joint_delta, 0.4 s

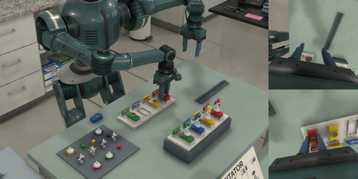R joints 83 -13 -96 74 -95 84 76, 382 155 40, 1 0 -100, 19 -98 0, 25. L joints 125 81 -111 124 -78 98 -36, 339 344 187, 1 -1 -100, 98 19 0, 60. Torso joints 421. Base. Camera 1382 -754 946, -67 50 -55, 59 81 1

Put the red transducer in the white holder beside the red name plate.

R498501499505501500503491 B500500500
